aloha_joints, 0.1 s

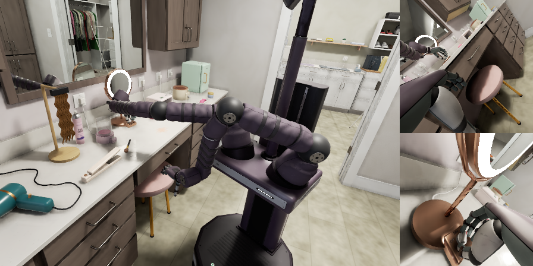R joints 36 77 -88 47 32 55 72, 252 -906 863, -12 -10 -99, -72 -68 16, 22, tips 13 23 139, 23 61 141, 4 60 140, -13 55 136, -27 57 121. L joints -48 79 0 110 -49 -44 -13, 309 -344 706, 2 -39 -92, 30 88 -36, 114, tips 15 24 137, 21 -109 141, 4 -109 140, -13 -110 136, -28 -108 120. Torso joints 523. Camera 897 398 1474, -65 -63 -44, -72 69 8
[-0.841, 1.373, 0.002, 1.912, -0.860, -0.773, -0.234, 1.00, 0.015, 0.024, 0.137, 0.021, -0.109, 0.141, 0.004, -0.109, 0.140, -0.013, -0.110, 0.136, -0.028, -0.108, 0.120, 0.628, 1.339, -1.539, 0.828, 0.566, 0.961, 1.251, 0.20, 0.013, 0.023, 0.139, 0.023, 0.061, 0.141, 0.004, 0.060, 0.140, -0.013, 0.055, 0.136, -0.027, 0.057, 0.121, 0.523]

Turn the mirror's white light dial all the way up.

[-0.841, 1.373, 0.001, 1.913, -0.860, -0.773, -0.234, 1.00, 0.015, 0.024, 0.137, 0.021, -0.109, 0.141, 0.004, -0.109, 0.141, -0.013, -0.110, 0.136, -0.028, -0.111, 0.118, 0.627, 1.336, -1.539, 0.829, 0.565, 0.966, 1.253, 0.32, 0.014, 0.015, 0.140, 0.022, 0.069, 0.141, 0.004, 0.069, 0.141, -0.013, 0.065, 0.136, -0.027, 0.067, 0.121, 0.523]
